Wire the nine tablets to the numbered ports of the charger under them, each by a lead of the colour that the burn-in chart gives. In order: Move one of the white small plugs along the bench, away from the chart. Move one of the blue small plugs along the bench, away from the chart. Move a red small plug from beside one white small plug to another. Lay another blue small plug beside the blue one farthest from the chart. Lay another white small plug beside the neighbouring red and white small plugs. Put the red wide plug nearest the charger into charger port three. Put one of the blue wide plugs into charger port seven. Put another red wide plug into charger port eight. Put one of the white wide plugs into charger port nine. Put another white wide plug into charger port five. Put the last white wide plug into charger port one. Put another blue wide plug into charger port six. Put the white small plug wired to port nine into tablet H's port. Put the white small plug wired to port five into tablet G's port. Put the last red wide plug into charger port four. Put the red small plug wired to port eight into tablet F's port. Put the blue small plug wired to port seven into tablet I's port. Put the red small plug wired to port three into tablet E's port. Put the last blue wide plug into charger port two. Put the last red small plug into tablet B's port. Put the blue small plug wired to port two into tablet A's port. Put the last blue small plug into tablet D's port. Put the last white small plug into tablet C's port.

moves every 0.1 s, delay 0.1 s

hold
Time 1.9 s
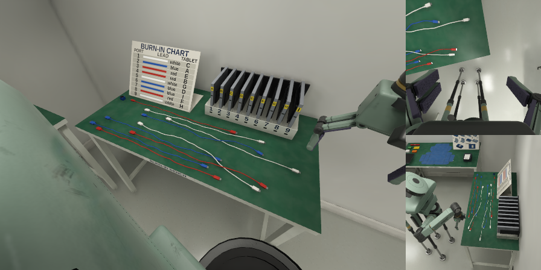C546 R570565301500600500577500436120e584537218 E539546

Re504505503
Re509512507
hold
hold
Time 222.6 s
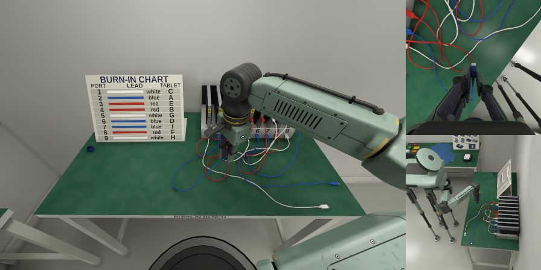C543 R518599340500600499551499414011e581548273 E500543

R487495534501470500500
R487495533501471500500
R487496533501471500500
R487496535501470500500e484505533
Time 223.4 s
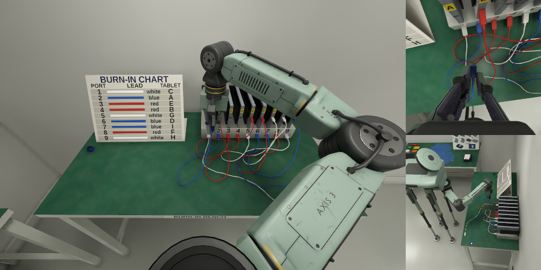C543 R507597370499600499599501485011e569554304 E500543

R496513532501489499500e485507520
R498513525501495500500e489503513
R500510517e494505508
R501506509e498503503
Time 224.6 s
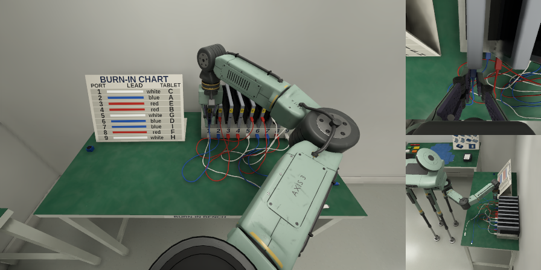C543 R505603387500600500600500501011e560558316 E500543

R500500507501500500500
R500500508
R501500508
R501500508
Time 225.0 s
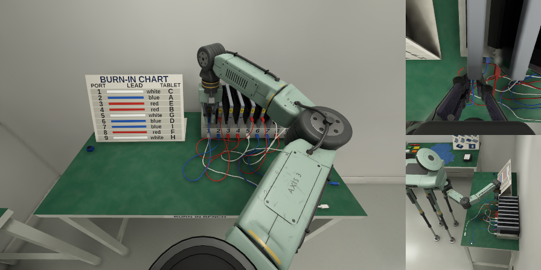C543 R505603390500600499600500501011e558558318 E500543

R500500509
R500500508
hold
R500500506
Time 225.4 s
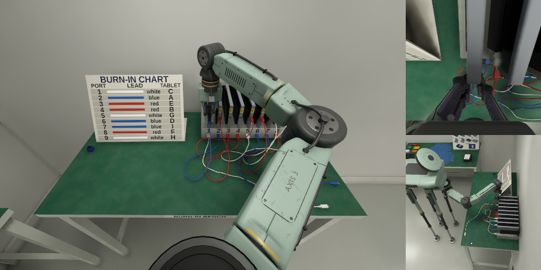C543 R505603391500600498600500501011e557559320 E500543

R500500503
R500500501
hold
R500500501
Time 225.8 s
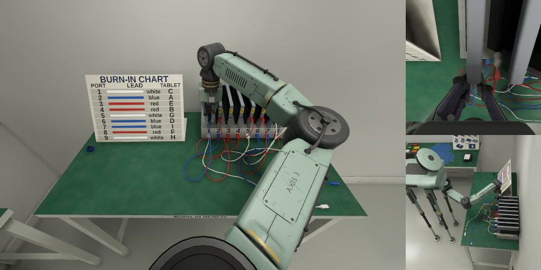C543 R505603391500600500600500501011e557559319 E500543

hold
hold
R500500500500500500500
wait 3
R500500500500500500518
hold
hold
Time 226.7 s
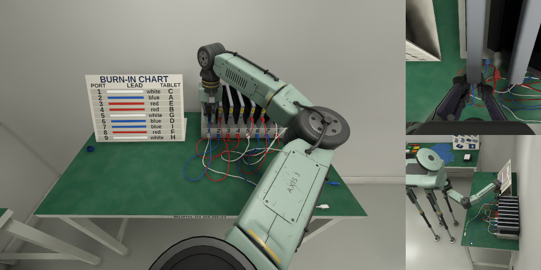C543 R506603391500600500600500501011e557559319 E500543

hold
hold
hold
R501496498500501500500
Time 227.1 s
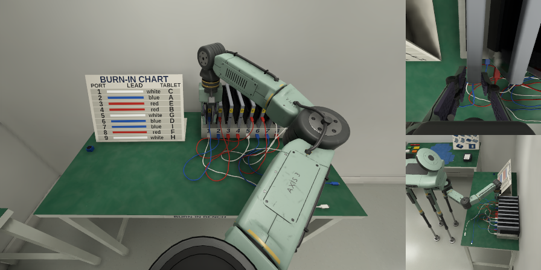C543 R506603391500600500600500501029e557559319 E500543

R503485492500502500500
R511478485500505500500
R528481477500512500500
R543490473500518500500e529492465
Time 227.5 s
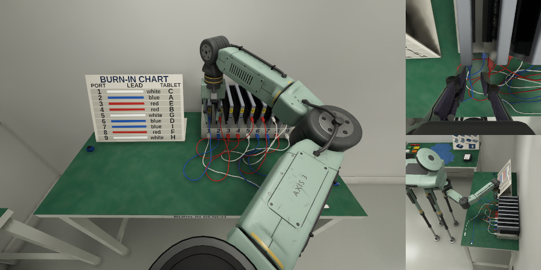C543 R509596386500600500600500495029e560556316 E500543

R551499474500521500500e530495461
R553504475499522500500e529502460
R555507475499523500500e527505459
R554507475499523500500e523504459
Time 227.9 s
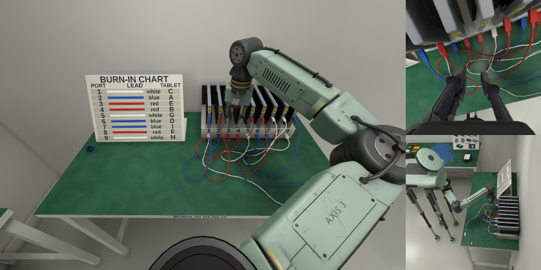C543 R531596374500600501593500463029e573555299 E500543

R554507475499523500500e520504459
R554507475500523500500e517504460
R554507475500523500500e514504462
R554507475499522500500e511504464
